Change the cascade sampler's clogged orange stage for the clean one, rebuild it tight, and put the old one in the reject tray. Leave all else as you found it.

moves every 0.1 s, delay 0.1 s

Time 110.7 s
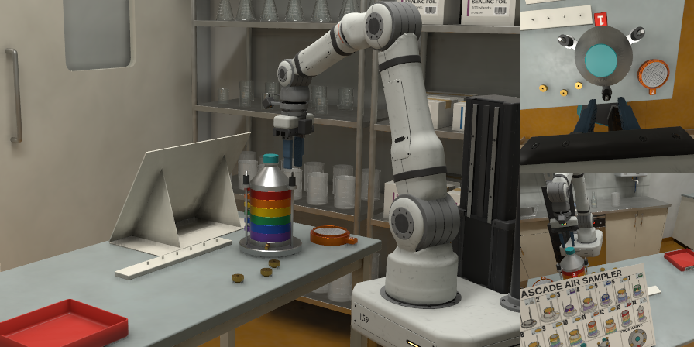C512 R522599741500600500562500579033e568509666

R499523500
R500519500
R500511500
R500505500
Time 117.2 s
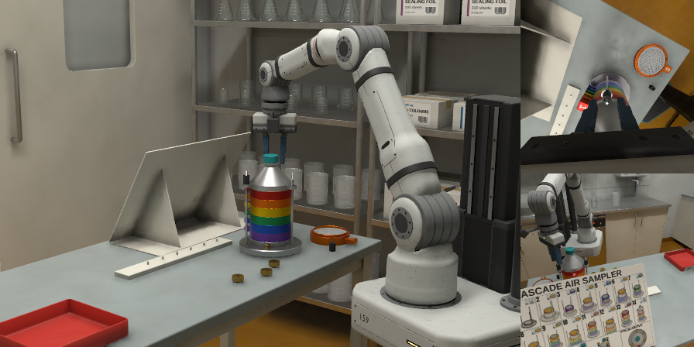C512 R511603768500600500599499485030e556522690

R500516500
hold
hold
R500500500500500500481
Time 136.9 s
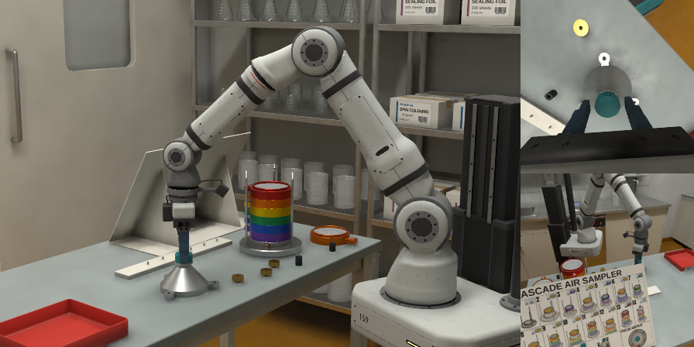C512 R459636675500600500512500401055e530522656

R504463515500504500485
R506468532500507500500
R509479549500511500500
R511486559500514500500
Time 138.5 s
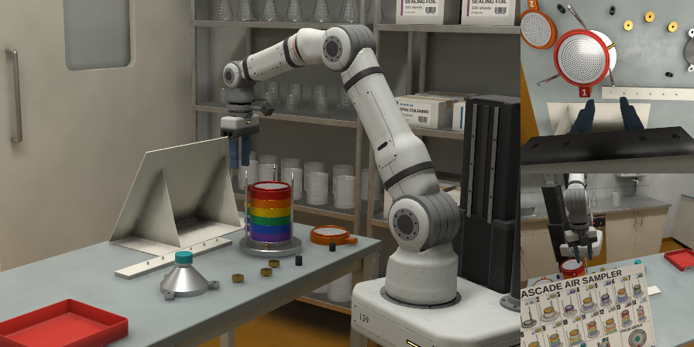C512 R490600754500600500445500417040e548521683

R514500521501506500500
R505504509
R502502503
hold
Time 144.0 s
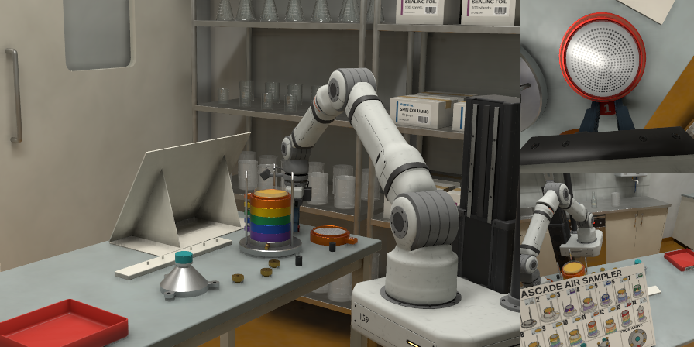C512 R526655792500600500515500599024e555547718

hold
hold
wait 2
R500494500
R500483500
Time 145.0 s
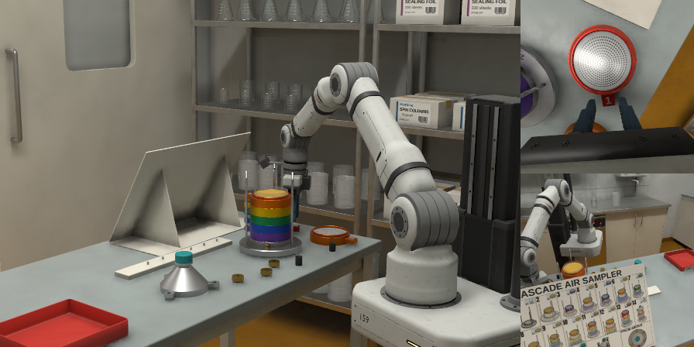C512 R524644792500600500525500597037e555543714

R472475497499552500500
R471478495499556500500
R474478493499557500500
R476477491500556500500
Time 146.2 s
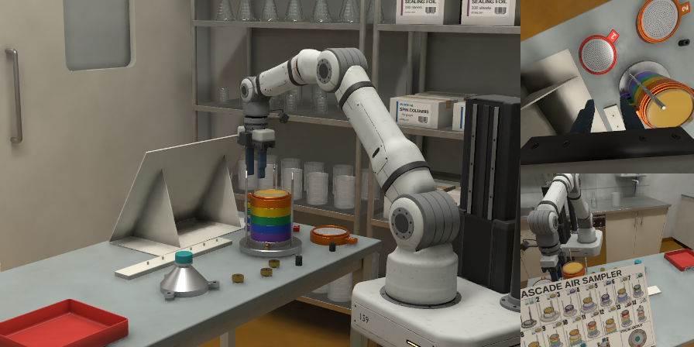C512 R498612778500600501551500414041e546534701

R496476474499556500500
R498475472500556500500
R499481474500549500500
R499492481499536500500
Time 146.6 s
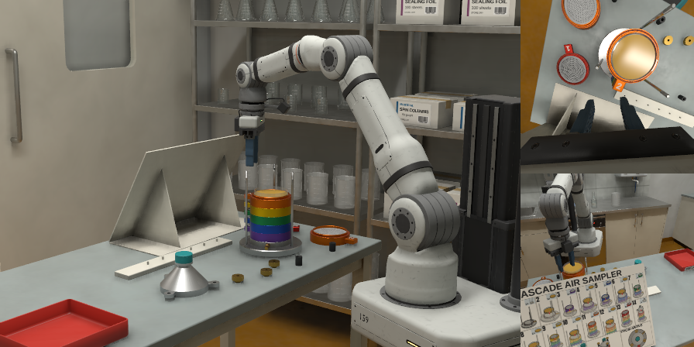C512 R496601767500600500470500405041e548526692

R499501489499521500500
R499501496500509500500
hold
R500500500
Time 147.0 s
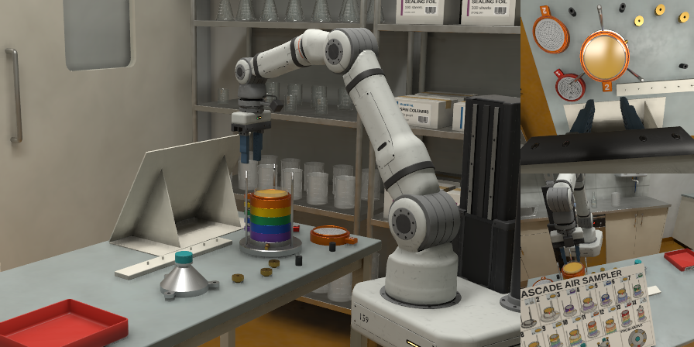C512 R495600761500600500438500421041e550523688

hold
R500505500500500500496
R500513500
R500524500
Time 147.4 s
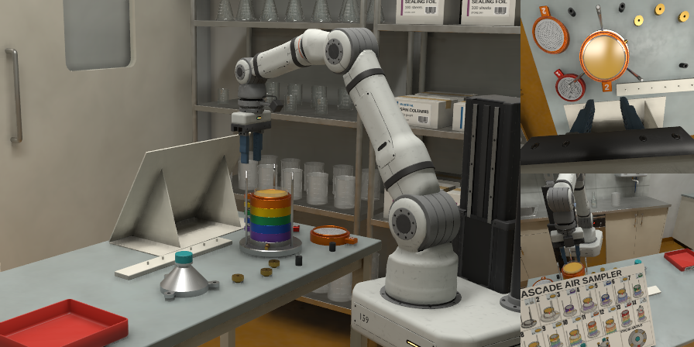C512 R495600761500600500438500421041e550523688

R500532500
R500537500
R500538500
R500533500
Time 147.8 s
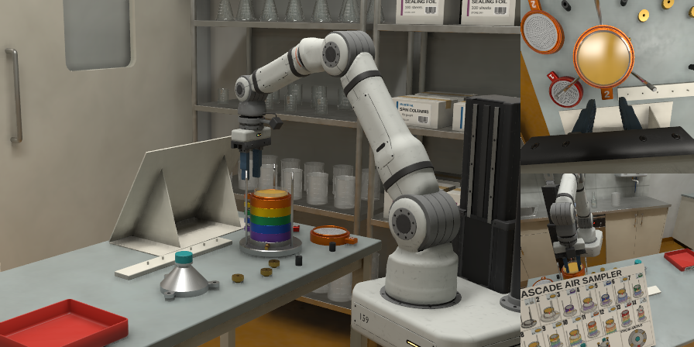C512 R495613761500600500438500421037e548525690

R500524500
R501515500
hold
R500501500
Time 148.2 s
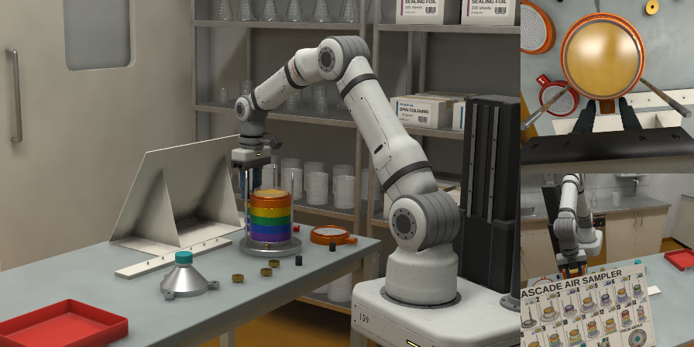C512 R495624761500600500438500421037e546528693

hold
R500500500500500500464
hold
hold
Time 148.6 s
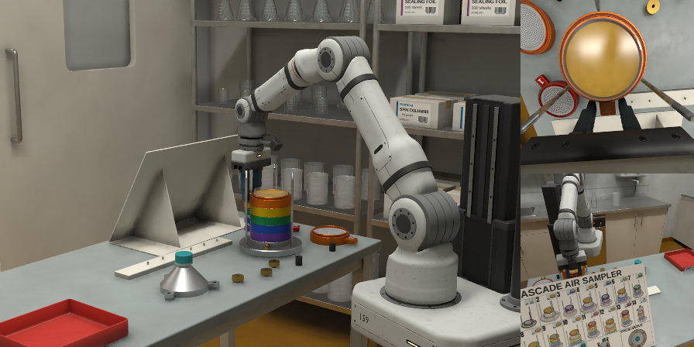C512 R495624761500600500438500421030e546528693

hold
hold
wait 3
R500489500
R500478500
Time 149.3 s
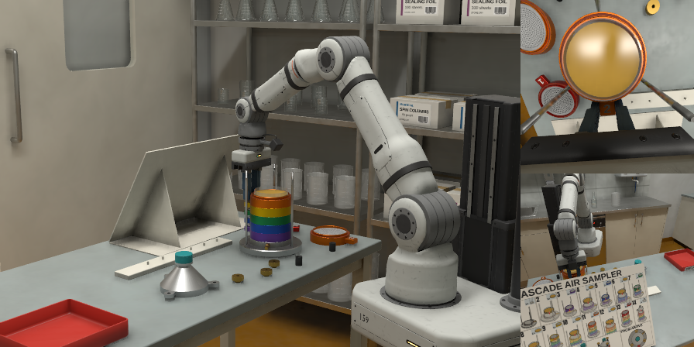C512 R495624761500600500438500421024e546528693

R500469499
R500467499
R500465500
R500465500
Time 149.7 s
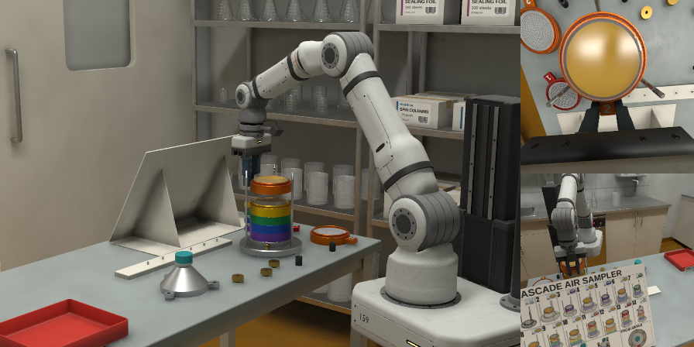C512 R495613761500600501438500421024e548525690

R500465500
R499466497
R496470483499497499500
R492476468499494499500
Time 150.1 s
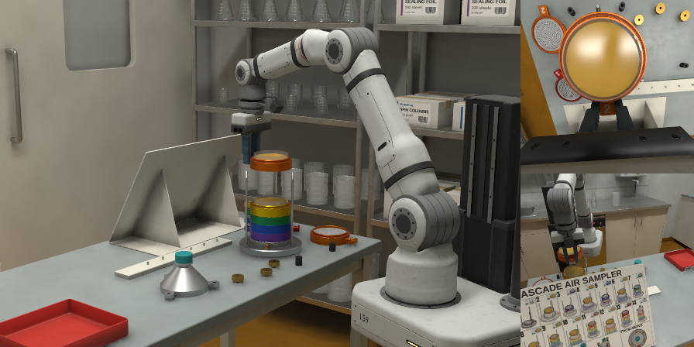C512 R495599761500600501438500421024e550522687

R487488454500491500500
R483502447500489500500
R479517448500488500500
R477529454499488499500
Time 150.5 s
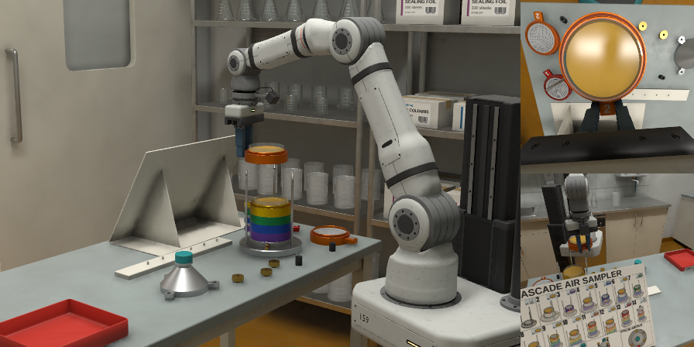C512 R490594744500600501448501414024e552517676

R476539463499489499500
R476545470499489500500
R477549476499489500500
R477552480500490500500
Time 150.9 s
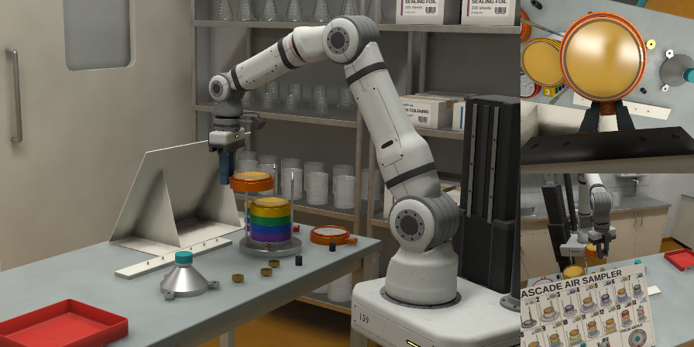C512 R480609727500600500464500407024e547517672

R477553483500490500500
R478553483500491500500
R480553485500491500500
R482552487500492500500
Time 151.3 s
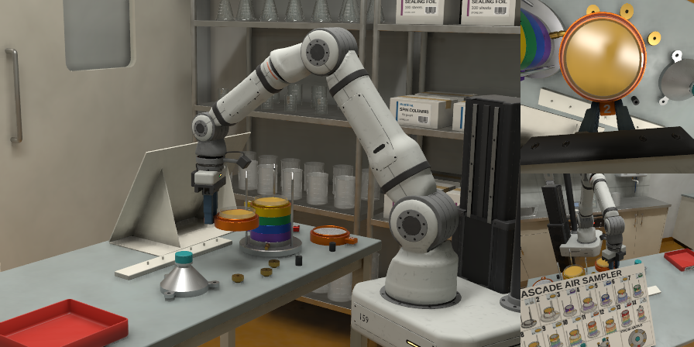C512 R470632719500600500478500402024e535524674

R489545492
R496535497
R500522500500500500500
R501513501
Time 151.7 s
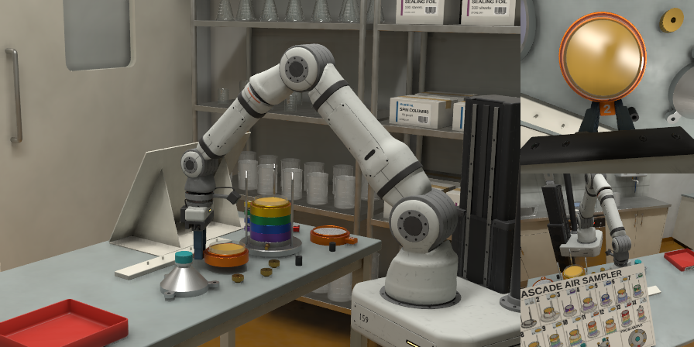C512 R465651715500600500485500401024e525532678

R501506500
hold
hold
R500499500
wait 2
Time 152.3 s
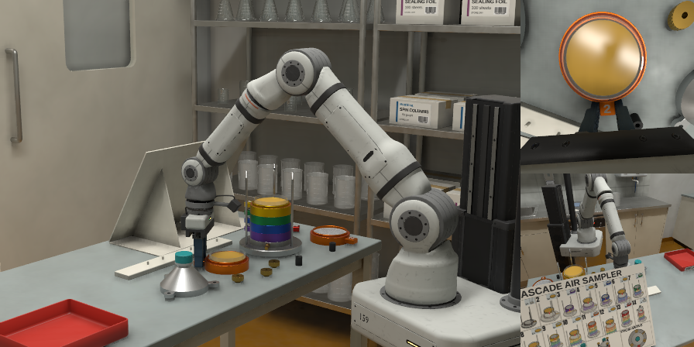C512 R465655715500600500485500401024e524534679

hold
R500500500500500500513
hold
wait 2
R500496500
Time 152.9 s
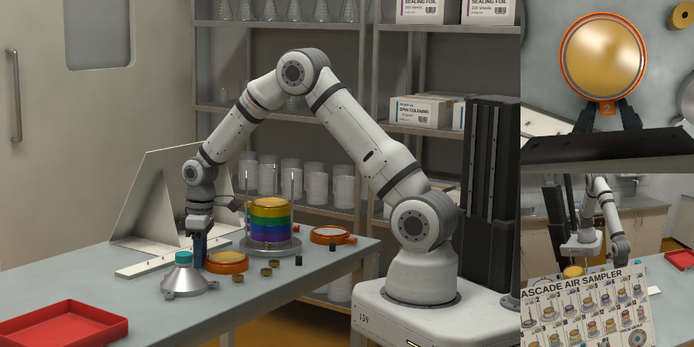C512 R465655715500600500485500401037e524534679

R501486500
R502475500500499500500
R506466500500497500500
R516466499500490500534
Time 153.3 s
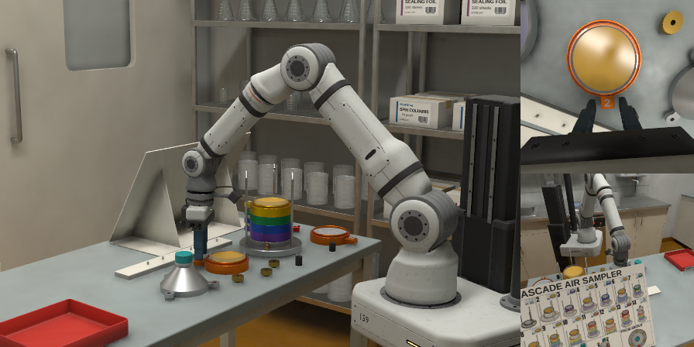C512 R465648715500600500486500401037e526531677

R535478497500479500500
R551491495500470499500
R559498495500465499500
R561500495500463500500
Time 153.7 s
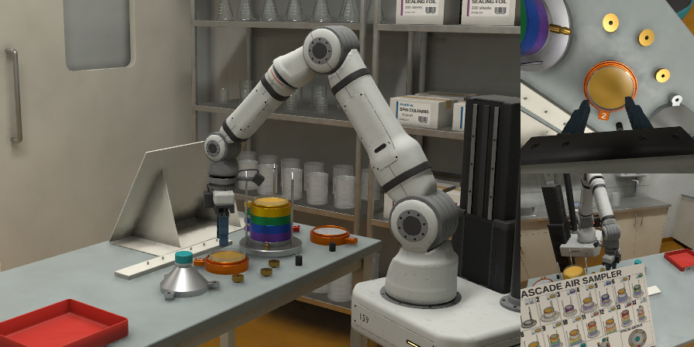C512 R482640714500600500520500402061e538522673

R562500496500463500500
R562500498500462499500
R561499504500460499500
R559499511500459500500
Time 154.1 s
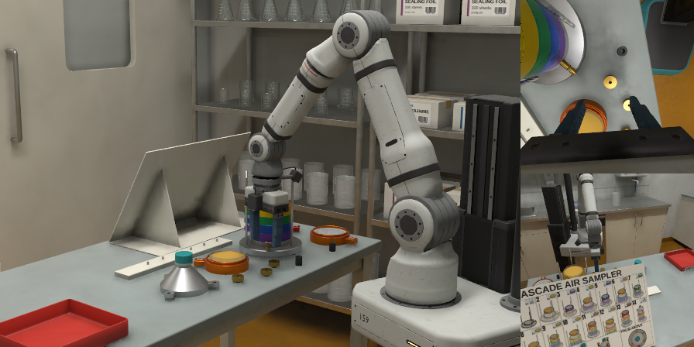C512 R508640712500600500569500427071e553514669

R558498519500458500500
R554497527501458499500
R550497535501458499500
R545497541501459499500
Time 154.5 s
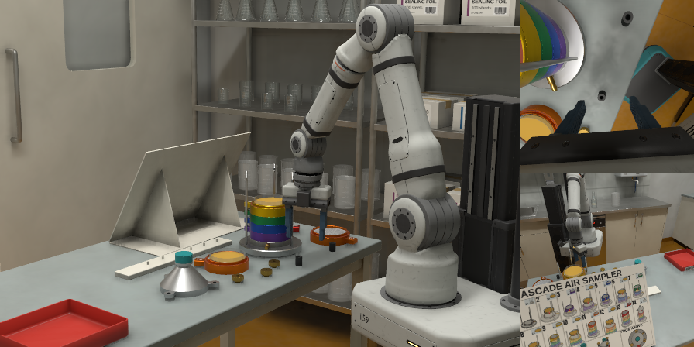C512 R532639721499600500598501480071e565510669

R541496547500460499500
R537495551501462499500
R534496553501463499500
R533496553501463499500
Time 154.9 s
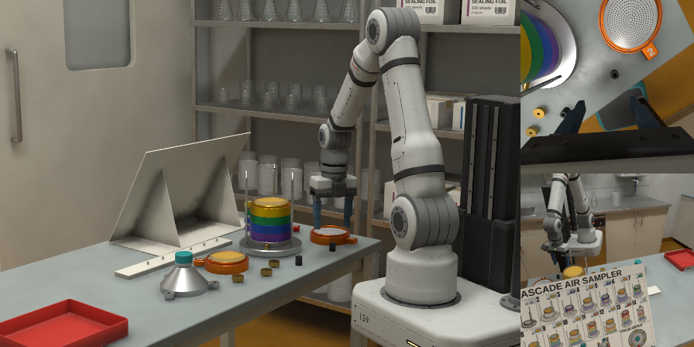C512 R549637741499600500593501537071e571512677

R532496551501465499500
R528498544501470499500
R519505530501479499500
R509509517500488500500
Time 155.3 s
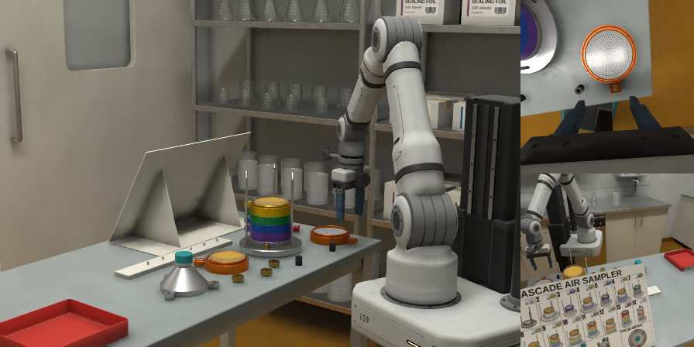C512 R561636760500600500566500575071e575517688

R503506507
hold
hold
hold
R499509500501500499466
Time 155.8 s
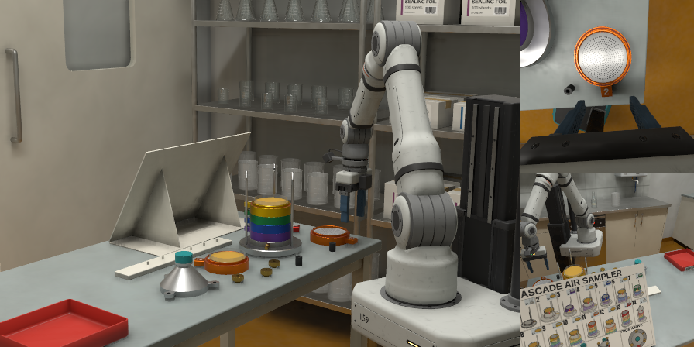C512 R563638762500600500560501580071e575519692

R499519500
R498529500500499500500
R499532500
R499529499
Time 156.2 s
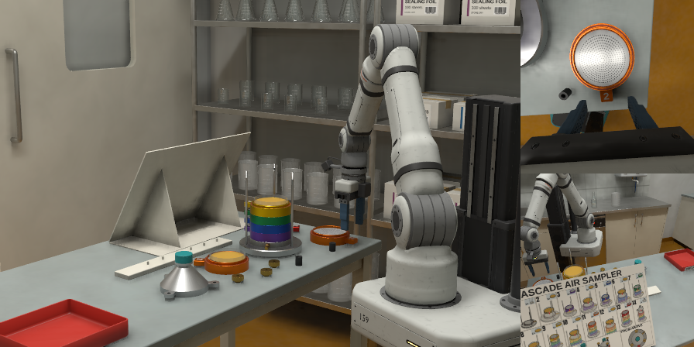C512 R562645762500600500560500580061e574522696

R500520500
R500510500
hold
hold
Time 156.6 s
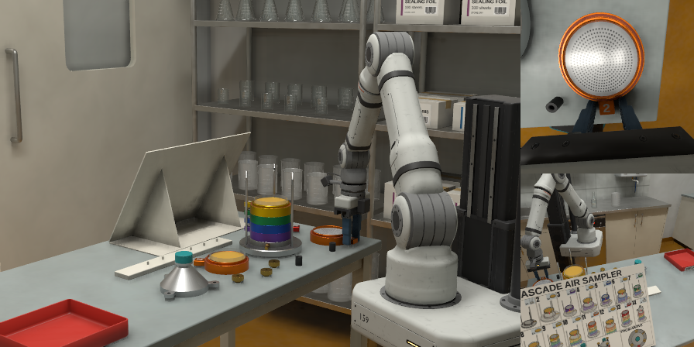C512 R562655762500600500560500580037e573526702

R500500500500500500464
R500500500
hold
hold
hold
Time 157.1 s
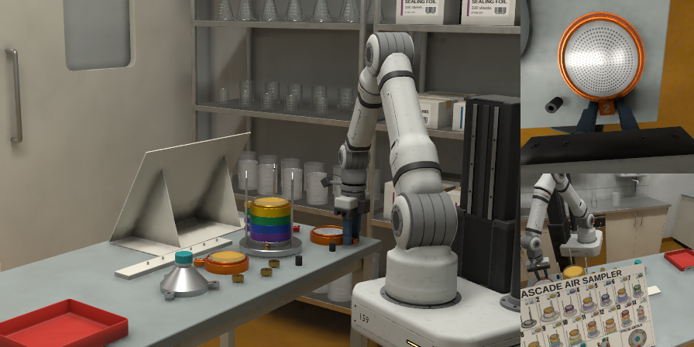C512 R562655762500600500560500580027e573526702

hold
hold
hold
R500489500
R499477500500502500500
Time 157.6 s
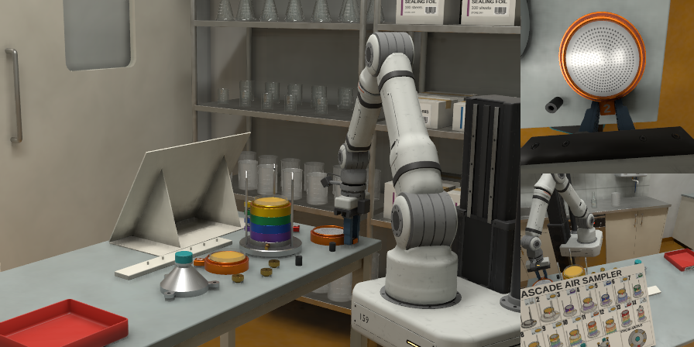C512 R562654762500600500560500580024e573526702

R493465500500509500500
R486458499500519500500
R475455499500535500500
R467456499500549501500
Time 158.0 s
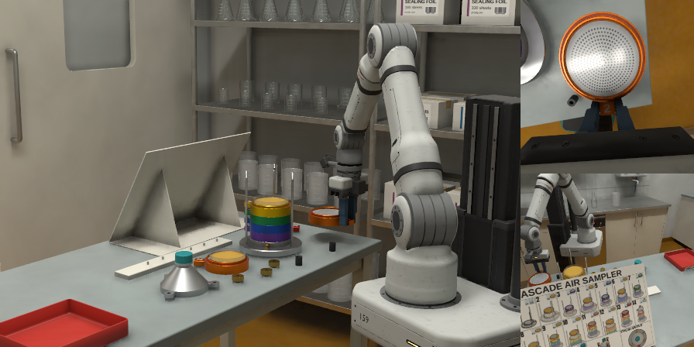C512 R558639762501600500575499566024e573520694

R462457500500556501500
R461457500500557501500
R462457499499557501500
R462458499499557501500
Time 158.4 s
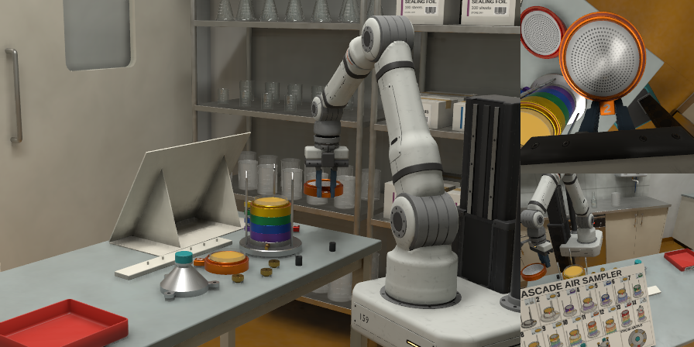C512 R542621762501600500600499491024e569516686

R461460499500557500500
R460462499500557500500
R459466500500557500500
R459471500500557500500
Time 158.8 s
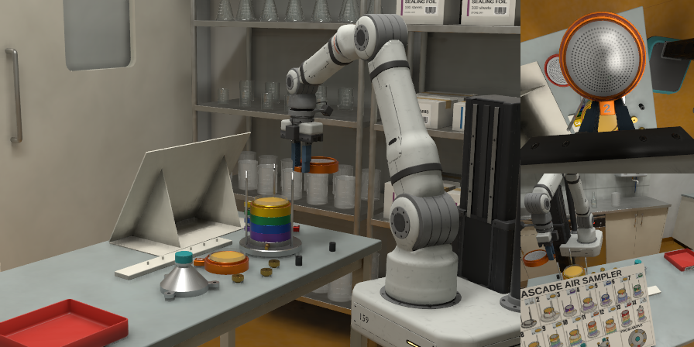C512 R526604762500600500559499419024e565516682

R457477500500557500500
R455483499500557500500
R453491500500555500500
R456499500500550500500
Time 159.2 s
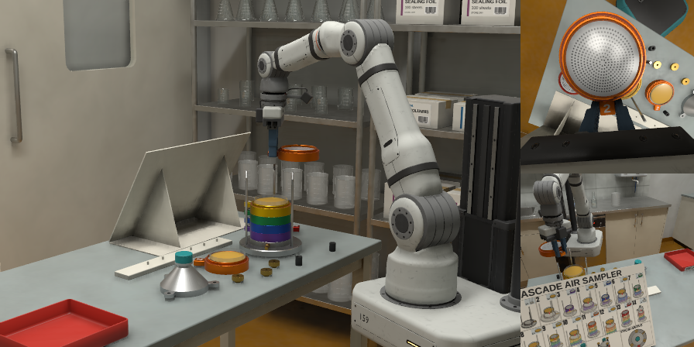C512 R507595762500600500480500402024e558518684

R468507500500536500500
R483512499500520500500
R494509500500508500500
hold
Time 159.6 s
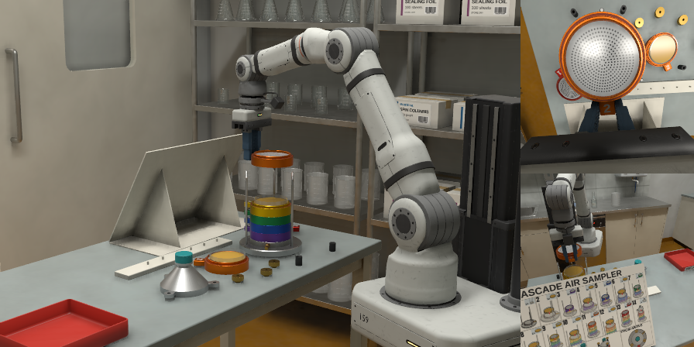C512 R495598762500600500439500421024e550523688

R500500500
hold
R500501499
R501509500
R501519500
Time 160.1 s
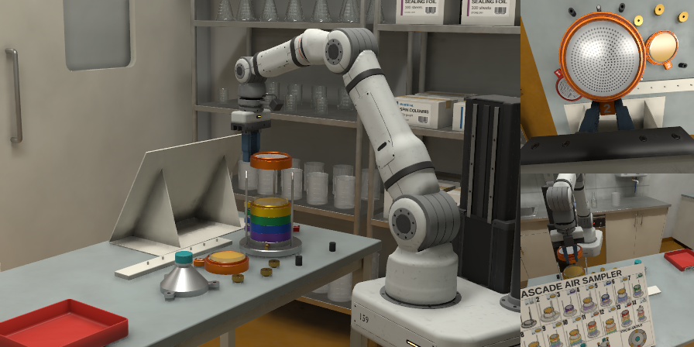C512 R495599762500600500438500421024e550523688

R500530500
R500536499
R500537500
R500534500
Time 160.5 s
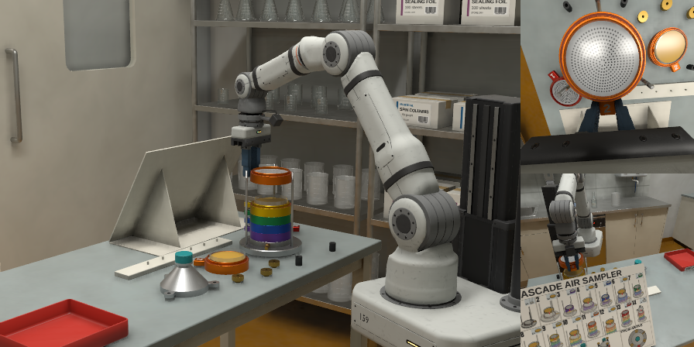C512 R495611761500600500439500421024e548525690

R500524500
R500514499
R501507500
R500505500
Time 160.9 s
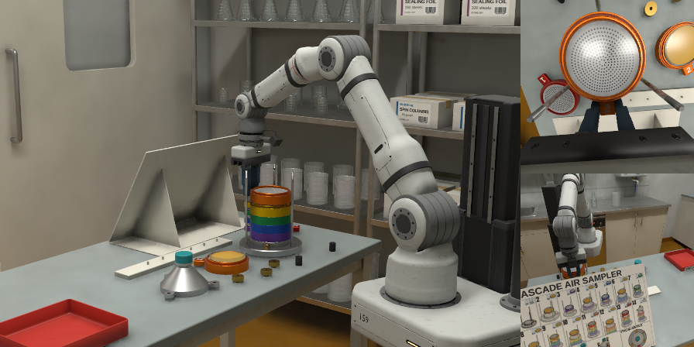C512 R495622761500600500439500421024e546527692

R500504500
R500503499
R501502500
R500501500500501500500
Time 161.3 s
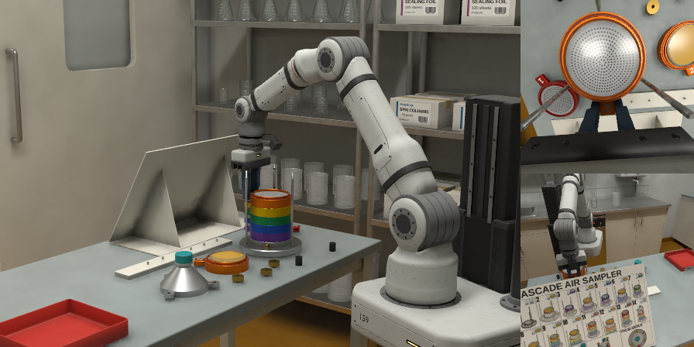C512 R495624761500600500439500421024e546528693

R500501500
hold
R500501500500500501513
hold
hold
